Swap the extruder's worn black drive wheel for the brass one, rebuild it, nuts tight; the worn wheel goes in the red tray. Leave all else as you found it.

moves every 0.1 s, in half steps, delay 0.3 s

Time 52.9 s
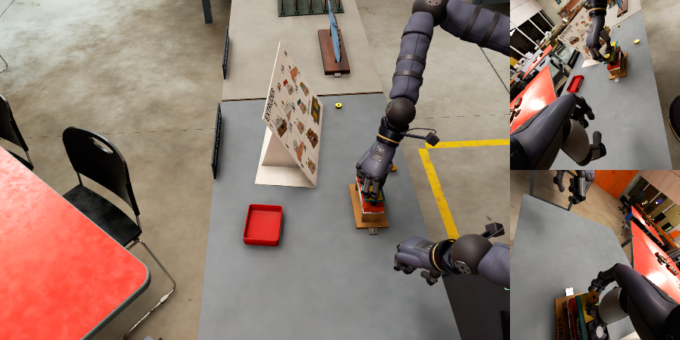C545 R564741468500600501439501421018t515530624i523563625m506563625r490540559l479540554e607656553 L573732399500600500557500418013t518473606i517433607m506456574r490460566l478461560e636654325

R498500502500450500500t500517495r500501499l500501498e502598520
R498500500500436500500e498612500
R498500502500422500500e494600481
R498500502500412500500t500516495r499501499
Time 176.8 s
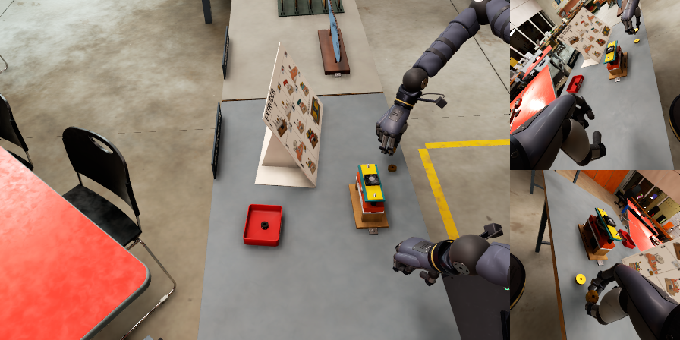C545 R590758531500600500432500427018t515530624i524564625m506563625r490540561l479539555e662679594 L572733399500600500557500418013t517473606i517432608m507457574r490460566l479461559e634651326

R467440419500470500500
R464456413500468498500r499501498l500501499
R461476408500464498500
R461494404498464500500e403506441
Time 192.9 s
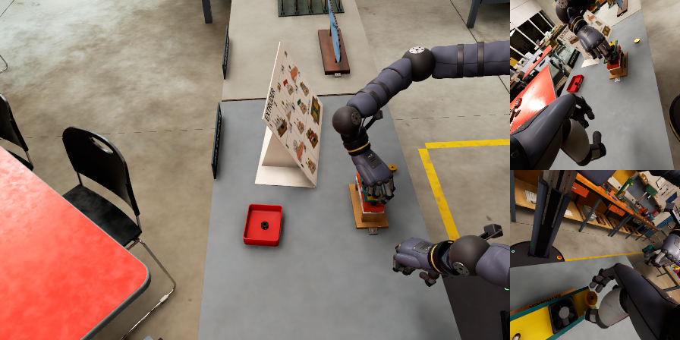C545 R564742468501600499566499425035t515522624i524572625m506572625r490540566l479539560e601689539 L572733398500600500557500418013t517473606i517432608m507457574r490460566l479461559e634651326

Rt500505500m500495500
R500500500500502502500t500505500i500496500m500495500
R500500500500504502500t500505500i500496500m500495500
R500500502500508500500t500504500i500496500m500495500
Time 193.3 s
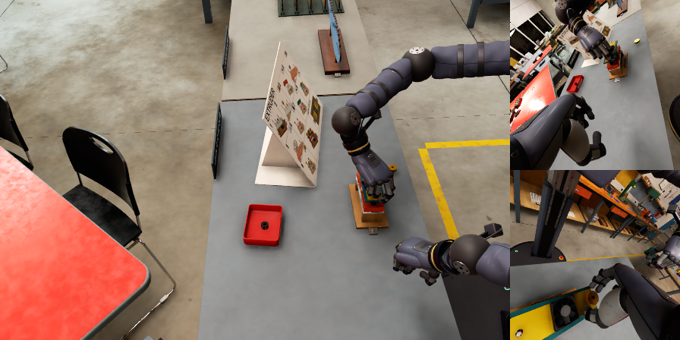C545 R564742468500600500566500425033t515522624i524571625m506571625r490540566l479539560e600689539 L572733399500600500557500418013t517473606i517432608m507457574r490460566l479461559e634651326

R500500502500512500500t500499500i500496500m500495500
R500500500500522500500t500499500i500495500m500498500
R500500500500536500500t501506499i500498500m500498499l500500499
R500500502500566500500t501516496i499495498m500495497r500500497l500500498e525496560
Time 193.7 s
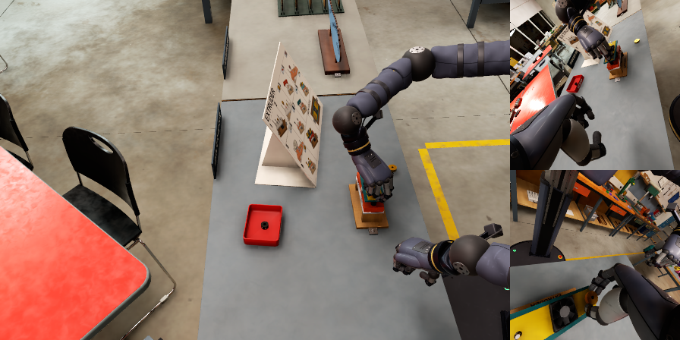C545 R564742468500600500564500423022t515528625i524565625m506564625r490540566l479539560e601689540 L572733399500600500557500418013t517473606i517432608m507457574r490460566l479461559e634651326

R500500504500592500500t502518495i499494498m500493497l501500497
R502500502500594500500t503517495i499493497r500500497e532474569
R502500500500586500500t505518494i498491497m499491496r500500497l501501497
R502500500500580502500t506520493i498490496m499489495r500500497e516454538
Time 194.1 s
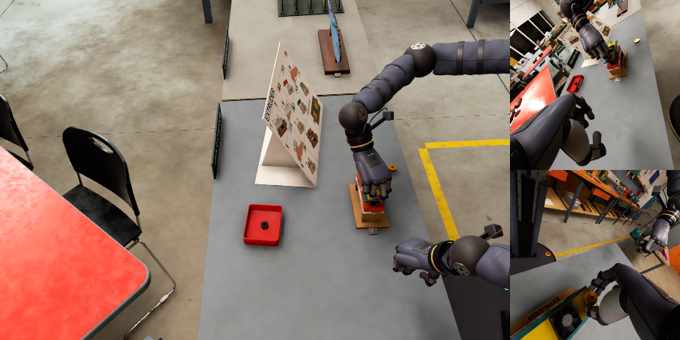C545 R564742468500600501538501407019t514528624i524563625m506562625r490540565l479539559e604689547 L572733398500600500557500418013t517473606i517432608m507457574r490460566l479461559e634651326

R502500500500574502500t506521493i498490497r500500497l500500498e509448525
R502498500498570500500r500500497l500500498
R502500500498570500500l500500498
R502500500500576500500t507521493r500501497l500501498
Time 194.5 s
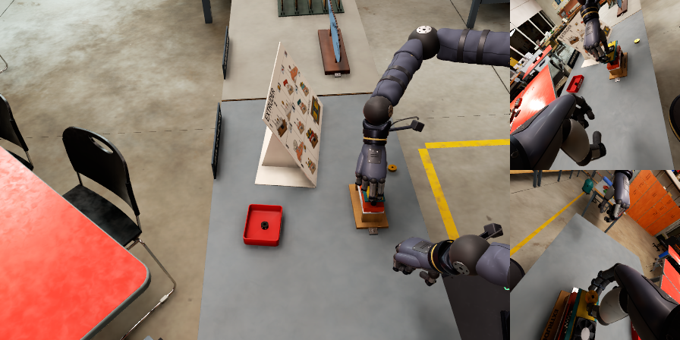C545 R564742469500600501473501404018t512530624i524563625m506563625r490540561l479540555e609683559 L572733399500600500557500418013t517473606i517432608m507457574r490460566l479461559e634651326

R502500498500580500500
R500500498500588500500e480520466
R500500500502600500500t511521493r499501499l500501499
R498500500502610502500
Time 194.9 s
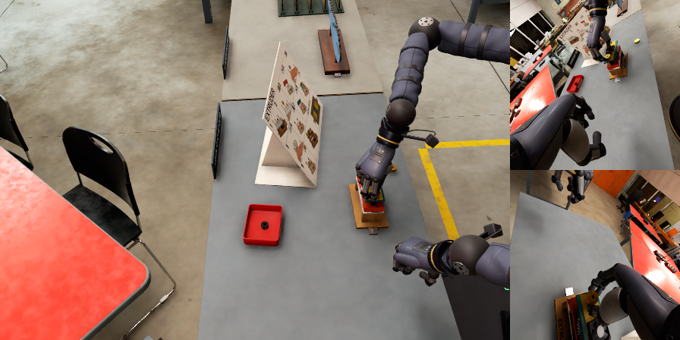C545 R564742469500600500428500431018t511530624i524563625m506563625r490540558l479540553e609679560 L572733399500600500557500418013t517473606i517432608m507457574r490460566l479461559e634651326

R496500502502614502500e464532413
R498498504500612500500t511520493m500487495r500501499l500501499
R498500504500612500500e469502401
R500500502502596500500e472472415
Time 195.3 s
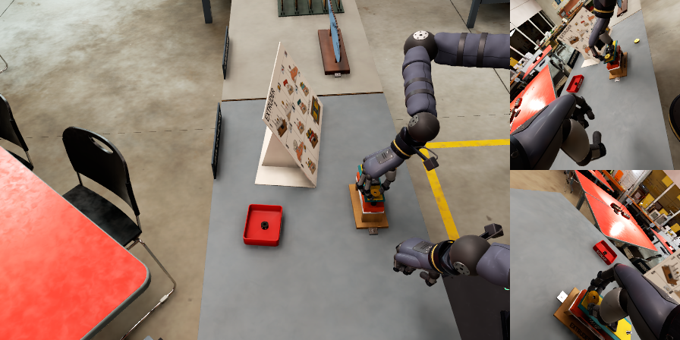C545 R564742468500600500400500496017t511531623i524561625m506564625r490542557l478541552e604685549 L572733398500600500557500418013t517473606i517432608m507457574r490460566l479461559e634651326

R500498498502552500500t514521493r500501500
Rt516521493i497490496m499491496
R500498500500504500500
hold
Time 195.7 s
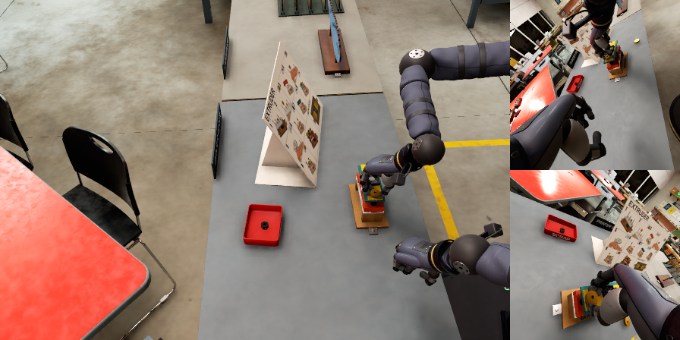C545 R564742469500600500426500568016t508531623i525562625m506561624r490542556l478542551e598686530 L572733399500600500557500418013t517473606i517432608m507457574r490460566l479461559e634651326

R500500502
Rt505513496i498494498m500494497e498490496
R500498502500500500500t501502500i500499500m500499500
R500498502500498500500t500499500i500501500m500501500e498482500
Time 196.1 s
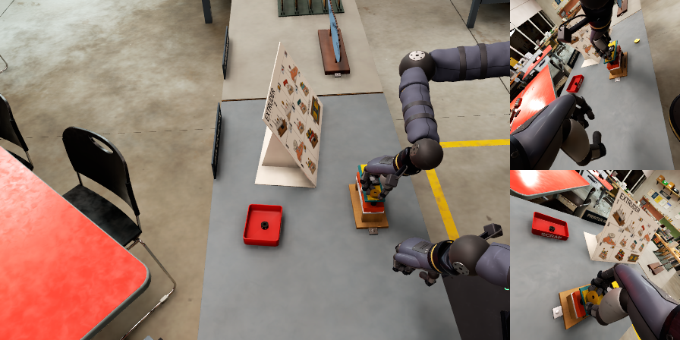C545 R564742468499600500431499573017t515530624i524562625m505562625r490543556l478542551e597685528 L572733399500600500557500418013t517473606i517432608m507457574r490460566l479461559e634651326

R500498502500496500500t500498500i500503500m500502500e498480502
R500500500500490500500t500497500i500504500m500503500e499480506
R500500500500478498500t500495500i500506500m500507500r500499501l500499501e502484518
R500500500500458498500t500494500i500505500m500507500r500500503
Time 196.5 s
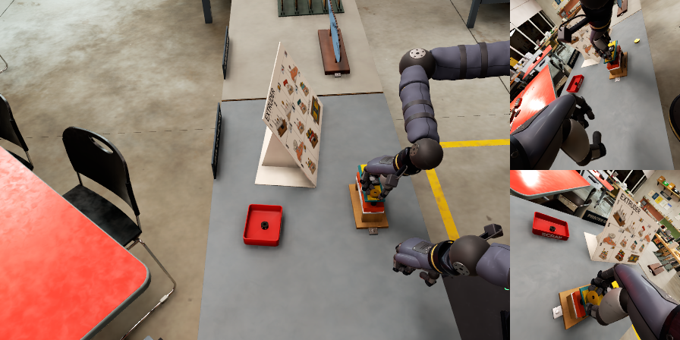C545 R564742468499600501431499572020t515528624i525564625m505563625r490543556l478542551e597683528 L572733399500600500557500418013t517473606i517432608m507457574r490460566l479461559e634651326

R500500500500432500500t500496500m501505500r500498506l501498505
R500500502500412500500i499502500r500499504l501499503
R502498502500404500500r500497504l501499506
R502500500498404500500r500498503
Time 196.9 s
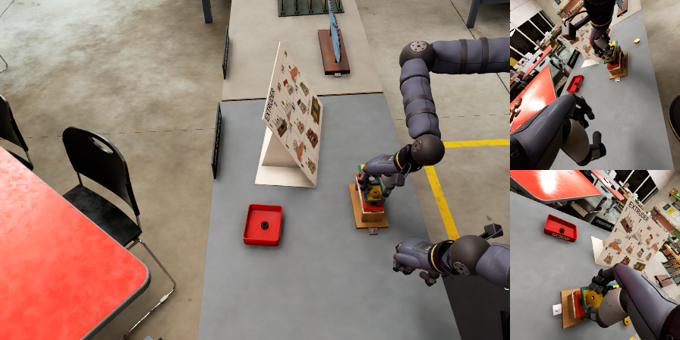C545 R564742468500600501419500558031t515523624i524570625m505570625r490542557l478541551e597679532 L572733398500600500557500418013t517473606i517432608m507457574r490460566l479461559e634651326

R500500500498404500500r500499503l500499504
R500498500500406498500r500500502e531474561 Le500500502
R502500500500410498500
R500498500498416498500r500501501e517466526
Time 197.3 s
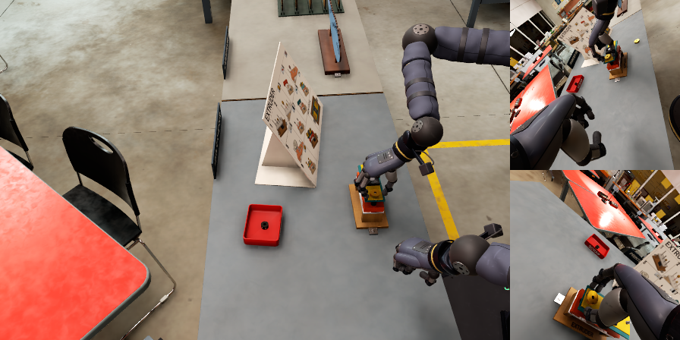C545 R564742468500600501400500493035t515522624i523571625m506572625r490540563l479540558e602675548 L572733399500600500557500418013t517473606i517432608m507457574r490460566l479461559e634651326

R498498500498426500500r500501501
R496498500498438500500
R498498500498442500500
R498500500498440500500
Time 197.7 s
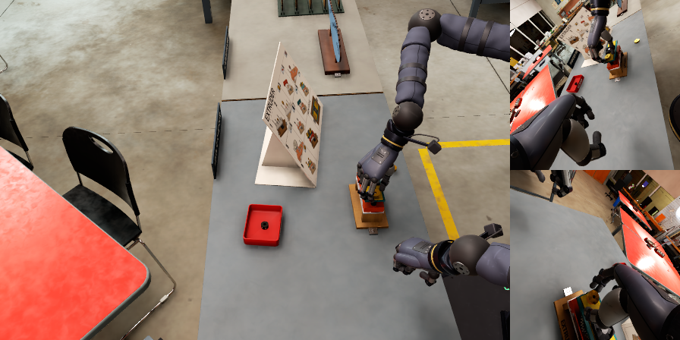C545 R565742468501600501427501432035t515521624i523571625m506572625r490540565l478539559e607669557 L572733399500600500557500418013t517473606i517432608m507457574r490460566l479461559e634651326

R500500500500436500500e500574500
R502500500500436500500e499594492
R502502502500454500500
R500500500500480500500e499530492
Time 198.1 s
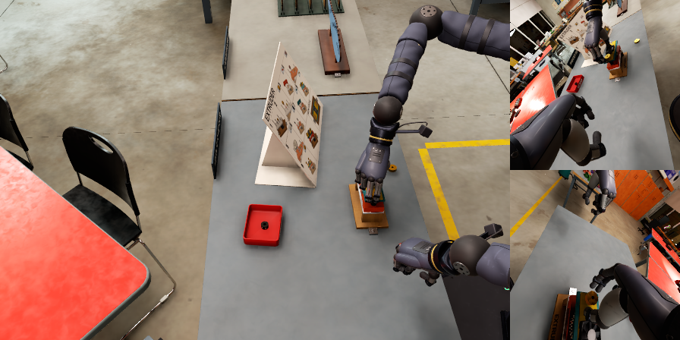C545 R564742468500600500465500406035t515521624i523571625m506572625r490540566l478539559e608670558 L572733399500600500557500418013t517473606i517432608m507457574r490460566l479461559e634651326

hold
hold
Rt500501500m500499500
R500502502500502500500t500505500i500497500m500495500
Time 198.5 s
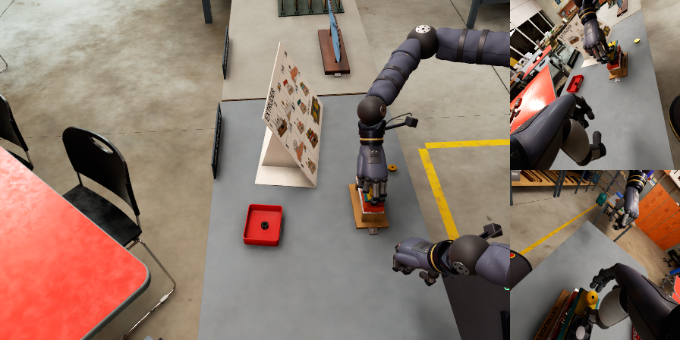C545 R564741468500600500497500400035t515521624i523572625m506572625r490540566l478539559e608683556 L572733399500600500557500418013t517473606i517432608m507457574r490460566l479461559e634651326

R500502502500504500500
R500500500500506500500t500504500i500496500m500495500
R500498500500508500500t500504500i500497500m500495500
R500500500500512500500t500504500i500497500m500495500
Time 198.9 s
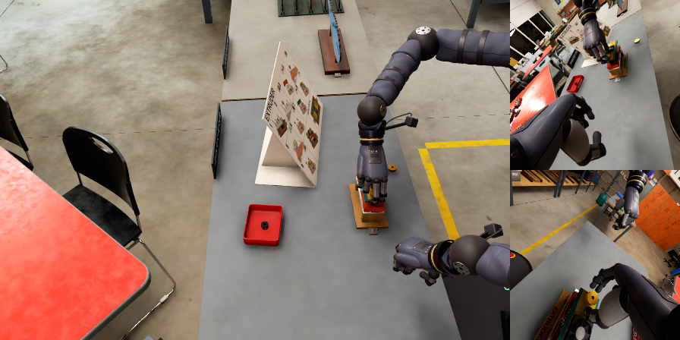C545 R564742468500600500496500400033t515523624i523571625m506570625r490540566l478539559e608684556 L572733399500600500557500418013t517473606i517432608m507457574r490460566l479461559e634651326

R500500500500520500500t500504500i500497500m500495500
R500500500500532500500t500499500i500497500m500500499e506478513
R502500500500548500500i500497501m500501500
R502500500500560500500i500496501e508478515
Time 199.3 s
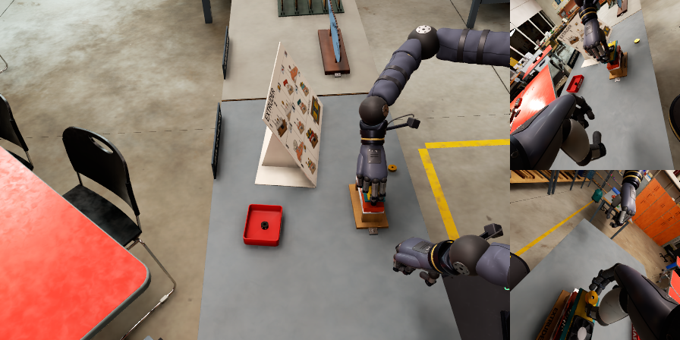C545 R564742468500600500490500401022t515528624i523567625m506564625r490540566l478539559e608683557 L572733399500600500557500418013t517473606i517432608m507457574r490460566l479461559e634651326

R502500500500568500500t502510498i500498499m500495499
R500500502500572500500t502518495i499495497m499491496r500500497l501500498
R498500502500572500500t503523493i498492496m499487495
R498500500500580502500t503514496i499495498m499489496r500500497l501501497
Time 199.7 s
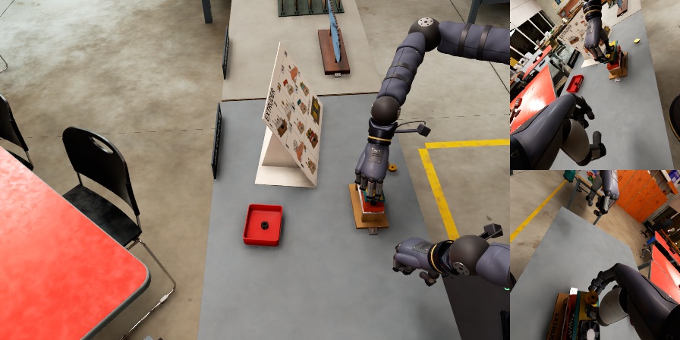C545 R564742468500600501458501409023t514526624i524564626m506565626r490540566l478539559e609678560 L572733399500600500557500418013t517473606i517432608m507457574r490460566l479461559e634651326

R498498500500590502500t505515496i499494498r500500497
R496498502500596500500t508517495i498493498m500489496r500500497l501500498
R500500498498596500500t508519494i498491498m500489496r500500497l500500498
R502500496500596502500t510520493i498490497m500491496r500500497l500500498e467524421
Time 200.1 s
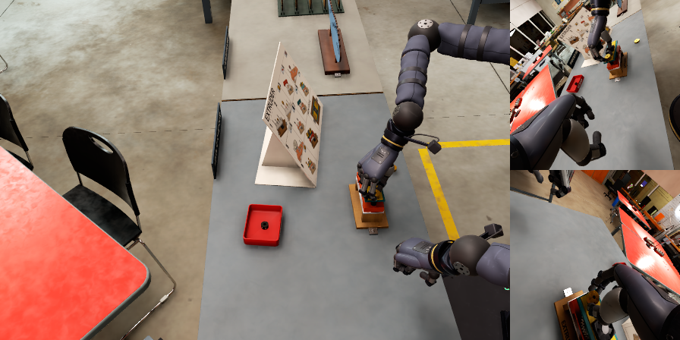C545 R565742468500600501416501445018t511531623i524563625m506564625r490540563l479539557e608680558 L572733399500600500557500418013t517473606i517432608m507457574r490460566l479461559e634651326

R501498494500596500500i498489496m500495497l500500498
R501498490500596500500t513519494r500501497l500501498e471520409
R501498488500596500500t510519494i498491497m500494498l500501498e472490411
R499498488500570500500e476468428
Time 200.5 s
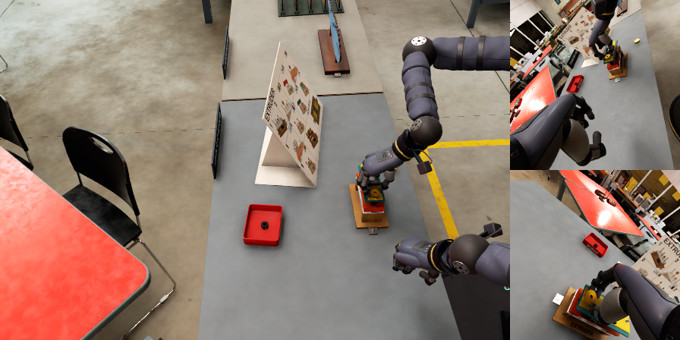C545 R564742470500600500401500514013t508533623i524563625m506558624r490540560l479540554e603687546 L572733399500600500557500418013t517473606i517432608m507457574r490460566l479461559e634651326

R496496486500532500500i499490498r499501499l500501499
Rt513515495m499495498l500501499
Ri499490497m499494498r499501499
R500500498500500500500t513516495i498489497m499493498r500502499
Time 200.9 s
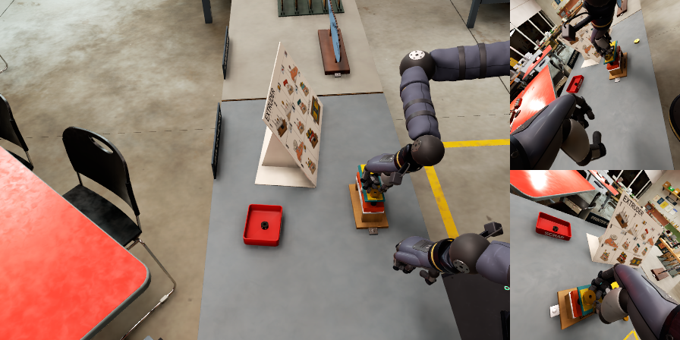C545 R565742470499600500429499571004t504539621i523562624m506554622r490541557l479541552e598687530 L572733399500600500557500418013t517473606i517432608m507457574r490460566l479461559e634651326

hold
R497500494
Rt512517495i498488496m500495498
hold
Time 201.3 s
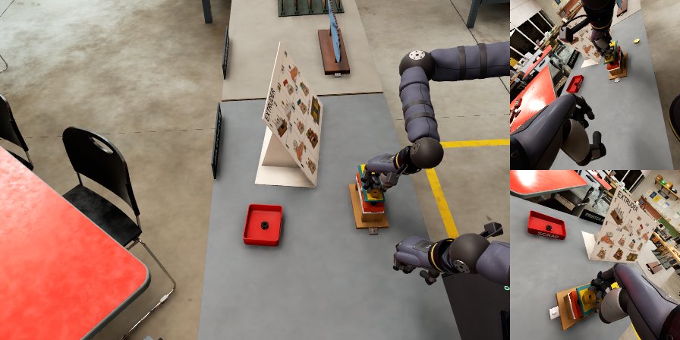C545 R565742470499600501432498574002t505540621i524561625m505552622r490542556l478542551e597686529 L572732399500600500557500418013t517473606i517432608m507457574r490460566l479461559e634651326

R498500500500500500500
Rt512518494i498488496m500494498
Ri498488496
Rt511517494 L498500500
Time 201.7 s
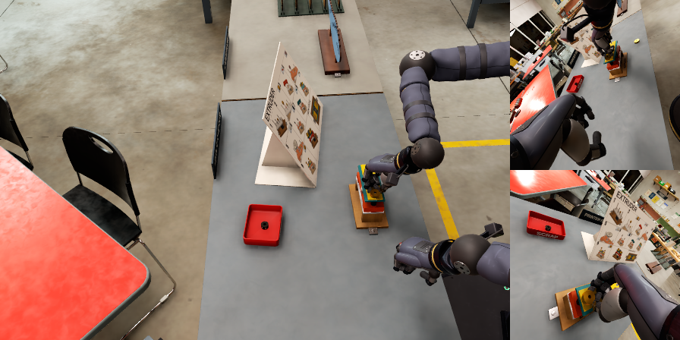C545 R565742470498600501432498574001t505540622i524561625m505551623r490543556l478542551e597686529 L572733399500600500557500418013t517473606i517432608m507457574r490460566l479461559e634651326

R499502494t511515494i498489496
hold
hold
R500500486498496496500t509512494i498491497m499493496
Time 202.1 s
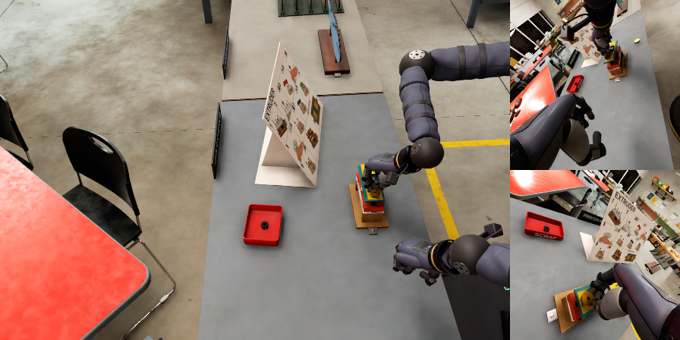C545 R565742471497600502433497574000t508544621i524557625m506554625r490543556l478542551e597686530 L572733399500600500557500418013t517473606i517432608m507457574r490460566l479461559e634651326

R496498478t508502499i499498499m500500499r500499502l500499501e494484487
R496496478496496496500t508486502i500507500m500511501r500499505l501499503
R498492480t508478503i501511500m500517502r500497509l501498507
R498480482498498498500t509476504i500511500l501498507 L499502494
R501472488500496498500t512477505i500507501 L499502494
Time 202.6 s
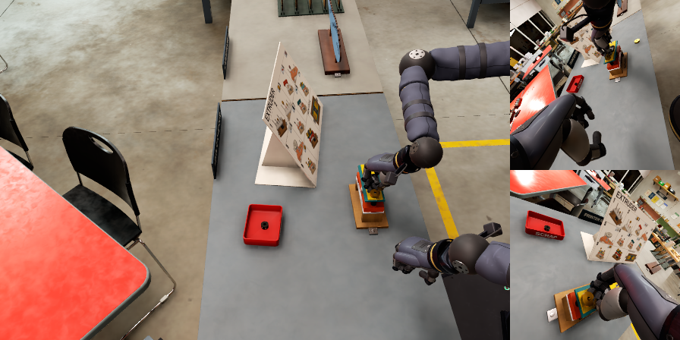C545 R564742471499600502433498574000t506544620i524557625m506555624r490543556l478541551e597685529 L572733399500600500557500418013t517473606i517432608m507457574r490460566l479461559e634651326

R510462515500482498500t506491502m500501500r500500502
R521458546500462498500t501500500l500500501 L500498504
R535474575500438500500t498504500i500499500m500499499e538464623
R544492592500422500500t498504500e563464652
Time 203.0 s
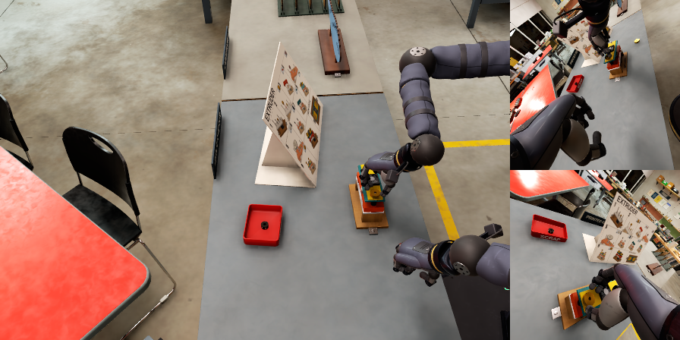C545 R564738468499600500431499572033t515522623i524569625m506571626r490540565l479539559e597682529 L572733398500600500557500418013t517473606i517432608m507457574r490460566l479461559e635651326

R549502595500414498500e593472665
R551506593500412498500t500502501m500499500e621484661
R549512591500414500500t500501500e643490645
R549528591500418500500t500501500e650498618
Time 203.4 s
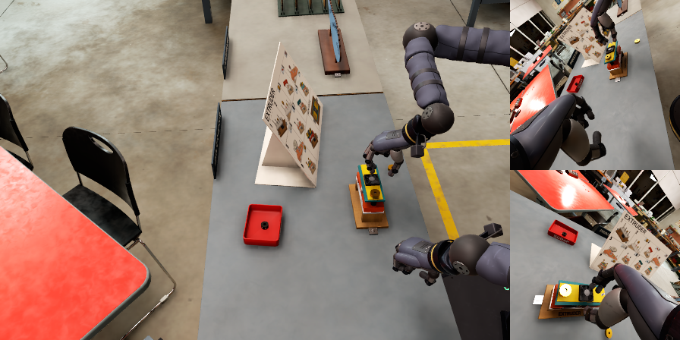C545 R571732483499600500407499537032t515522624i524569626m506570625r490540566l479539560e605675553 L572733399500600500557500418013t517473606i517432608m507457574r490460566l479461559e634651326

R541548582500428500500
R532568569500438498500
R526582555500448498500
R521584546500456500500
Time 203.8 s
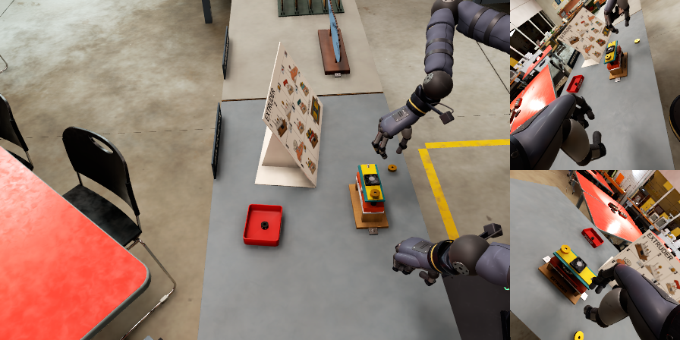C545 R582736502500600501403500474030t515524624i524569626m506569625r490540566l479539560e634672584 L572733399500600500557500418013t517473606i517432608m507457574r490460566l479461559e634651326

R516568534500468500500
R511546525500478500500
R506524513500488500500
hold
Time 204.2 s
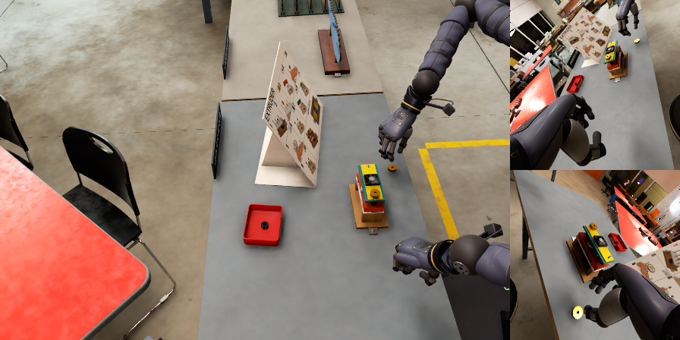C545 R588752515500600501422500438030t515524624i524569626m506569625r490540566l479539560e651675591 L572733399500600500557500418013t517473606i517432608m507457574r490460566l479461559e634651326

hold
hold
R500500500
R500502500
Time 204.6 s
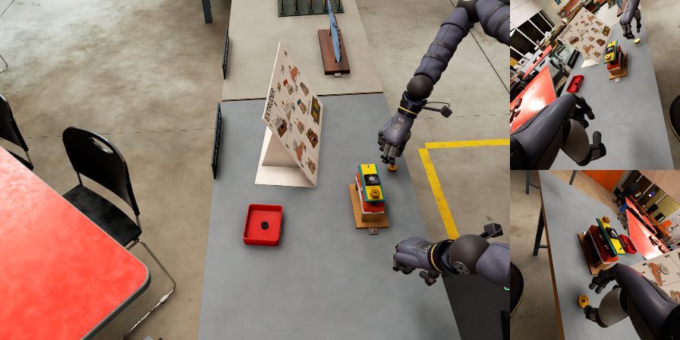C545 R590758519500600500429500430030t515524624i524569626m506569625r490540566l479539560e652676592 L572733399500600500557500418013t517473606i517432608m507457574r490460566l479461559e634651326

R500514500
R498526500
R498536502e487512495
R500540502
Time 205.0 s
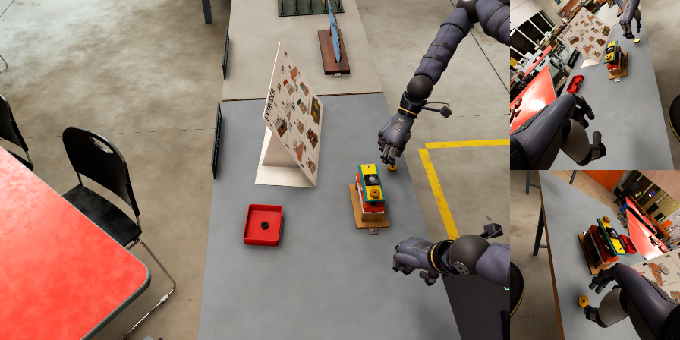C545 R589759519500600500429500430030t515524624i524569626m506569625r490540566l479539560e652676592 L572733399500600500557500418013t517473606i517432608m507457574r490460566l479461559e634651326

R500532500
R500522500
R500512500
hold
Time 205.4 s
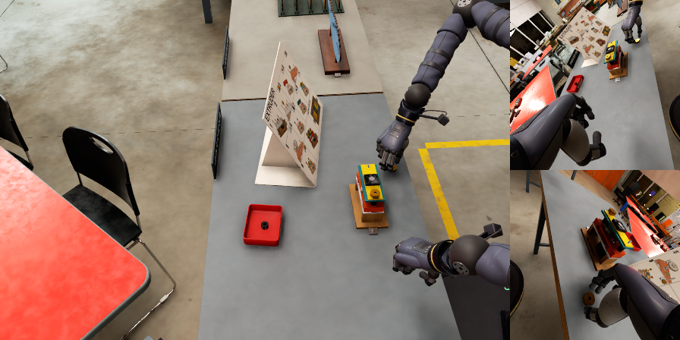C545 R589767519500600500429500430030t515524624i524569626m506569625r490540566l479539560e650679591 L572733399500600500557500418013t517473606i517432608m507457574r490460566l479461559e634651326

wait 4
R500498500
hold
hold
hold
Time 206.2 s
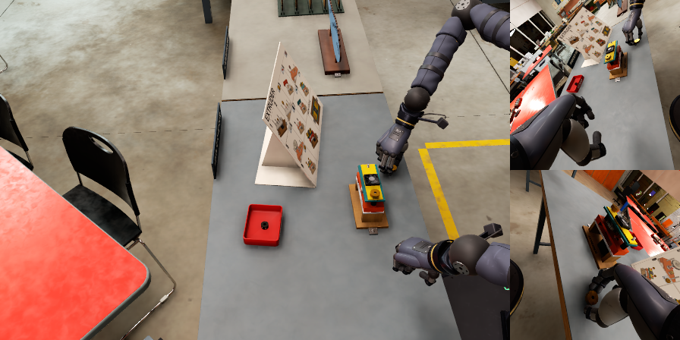C545 R589769519500600500429500430030t515524624i524569626m506569625r490540566l479539560e649681590 L572733399500600500557500418013t517473606i517432608m507457574r490460566l479461559e634651326

Rt500505500i500494500m500495500
R500500500500498500500
Ri500494500m500495500
R500500500500500500500t500499500i500494500m500495500
Ri499499500m500494500
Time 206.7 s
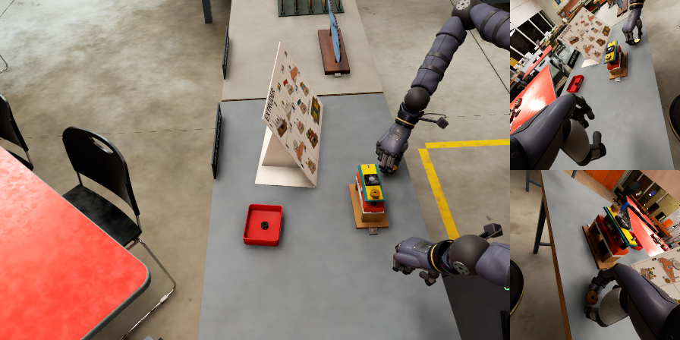C545 R589769519500600500429500430025t515526624i524566626m506567626r490540566l479539560e649681591 L572733399500600500557500418013t517473606i517432608m507457574r490460566l479461559e634651326

R500498500t500507499i499497499m500498499
R500488500t501516496i499495498m500497498r500500497l500500498
R500472498t501519495i499494498m500496497l501500497
R495444494498496500500t501513496r500500497
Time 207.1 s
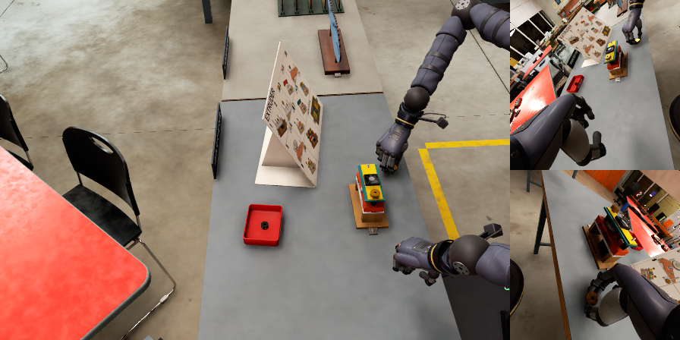C545 R589768519500600500429500430022t515525625i524562626m506561626r490540566l479539560e649681590 L572733399500600500557500418013t517473606i517432608m507457574r490460566l479461559e634651326

R489418491500490500500t501513497i499492498m500493497r500500497l501501497
R480404482500482500500m500492497r500500497
R473402475500476500500t502514496r500500497l500500498
R464410470500470500500t502516495i498492497m500492497r500500497l500500498
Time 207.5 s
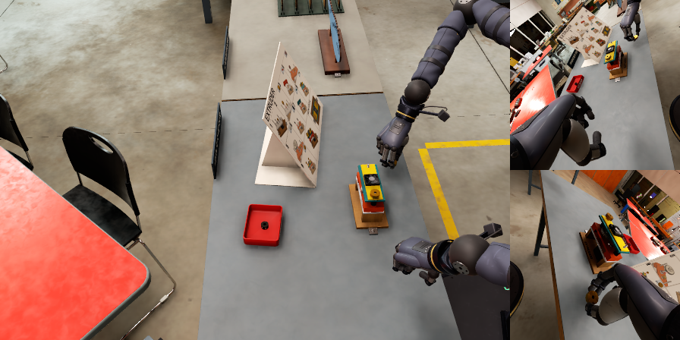C545 R588760518500600500430500428019t515529624i524563626m506564625r490540563l479539557e650677591 L572733399500600500557500418013t517473606i517432608m507457574r490460566l479461559e634651326

R462426466500466498500t502518495i498491497m500491497l500500498
R462448464500464498500r500501497l500501498e446480472
R462470464500462500500l500501498
R460488466500462500500m499491496
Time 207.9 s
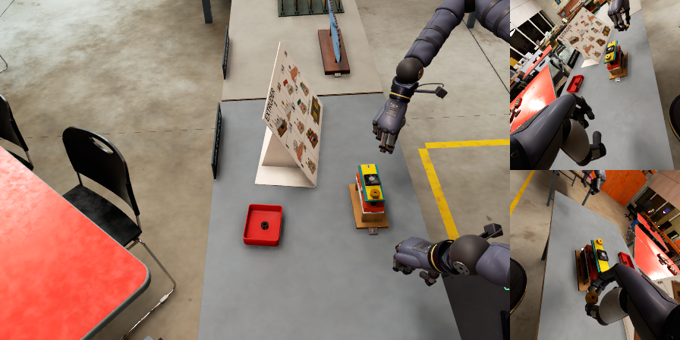C545 R582739513499600500446500416018t515529624i524562626m506563625r490540559l479540554e646666589 L572733399500600500557500418013t517473606i517432608m507457574r490460566l479461559e634651326

R462498466498462500500
R462504466498464500500r499501499l500501499
R462508468500466500500
R466512470500474500500
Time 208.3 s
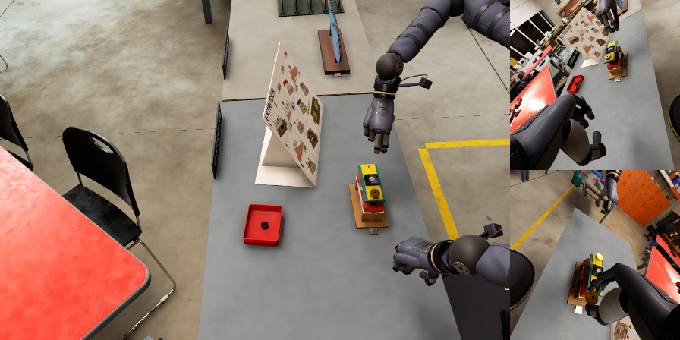C545 R573734505500600500472500404018t515529624i524562626m506563626r490541557l478541552e634665583 L572733399500600500557500418013t517473606i517432608m507457574r490460566l479461559e634651326

R473514473500484502500
R484510486500492502500
hold
R502500502
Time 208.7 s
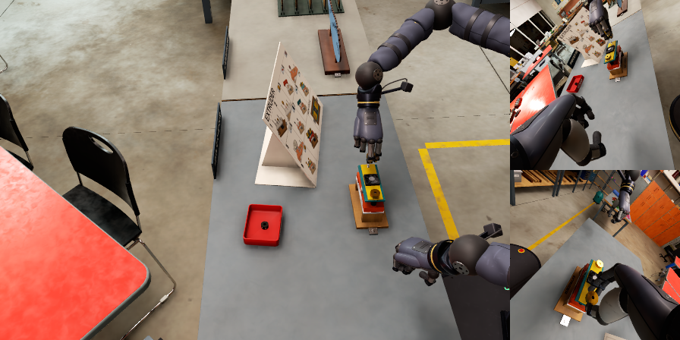C545 R566736498500600500494500400018t515529624i524562626m506563625r490542556l478542551e622670575 L572733399500600500557500418013t517473606i517432608m507457574r490460566l479461559e634651326

hold
hold
hold
R500502500e500494500
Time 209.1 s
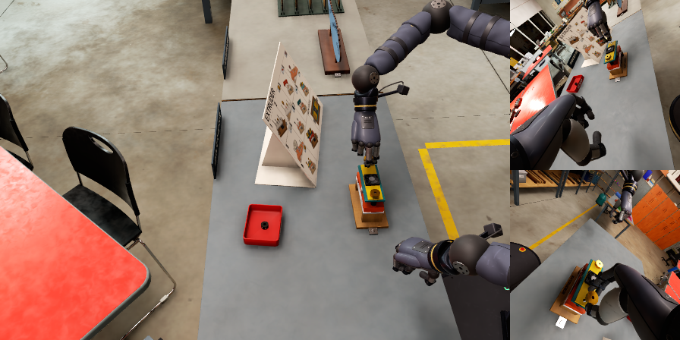C545 R564737497500600500496500400018t515529624i524562626m506563625r490542556l478542551e619672572 L572733399500600500557500418013t517473606i517432608m507457574r490460566l479461559e634651326

R502506502e498498498
R502508500e498504498
R502510500e498506498
R500510500t503518494r500501500e498504498
R500510500
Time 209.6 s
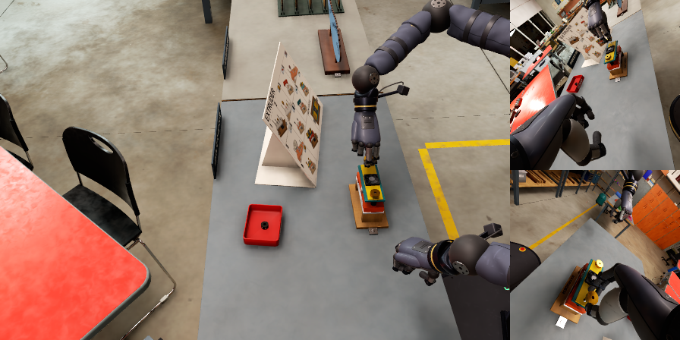C545 R564737497500600500496500400018t515529624i524562626m506563625r490542556l478542551e619671572 L572733399500600500557500418013t517473606i517432608m507457574r490460566l479461559e634651326

R500508500
R500508500
R500508500
hold
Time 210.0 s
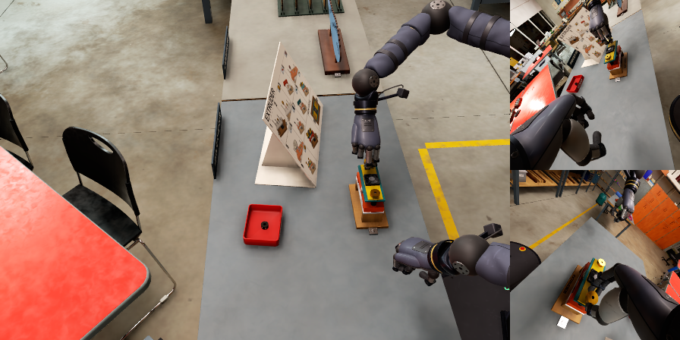C545 R565740497500600500496500400018t516529624i524562626m506563625r490542556l478542551e619672572 L572733399500600500557500418013t517473606i517432608m507457574r490460566l479461559e634651326

hold
R500502500500516500500
R500500500500534498500e511478511 Le502500500
R500500500500546500500e513456511
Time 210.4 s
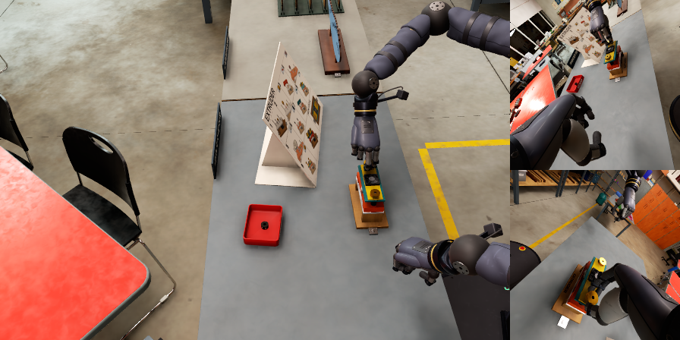C545 R564741497499600500496500400018t516529624i524562626m506562625r490543556l478542551e619673572 L572733399500600500557500418013t517473606i517432608m507457574r490460566l479461559e634651326

R500502500502554500500
R500500500500558500500 L500500500
R500500500500558500500e498422482
R500502500500552500500
